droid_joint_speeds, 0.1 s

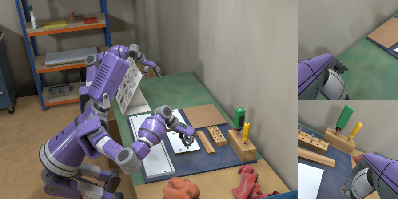R joints 147 71 -82 115 70 -92 60, 540 -332 953, 6 -2 -100, 93 -36 6, 0, tips 15 37 124, 16 55 125, 7 44 63, -10 42 56. L joints 35 114 26 105 105 -70 25, 503 364 1013, 0 0 -100, -100 1 0, 96, tips 15 12 123, 21 -106 124, 4 -106 125, -13 -107 122. Torso joints 222. Base. Camera 136 -1660 1999, 14 86 -49, 98 -20 -6

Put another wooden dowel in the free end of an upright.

[-0.01, 0.87, 0.25, 0.38, 0.50, 0.26, -0.81, 1.00, 0.000, 0.000, 0.000, 0.000, 0.000, 0.000, 0.000, 0.000, 0.000, 0.000, 0.000, 0.000, 0.00, 0.00, 0.00, 0.00, 0.00, 0.00, 0.00, 0.00, 0.000, 0.000, 0.000, 0.000, 0.000, 0.000, 0.000, 0.000, 0.000, 0.000, 0.000, 0.000, 0.000, 0.000, 0.000, 0.00]
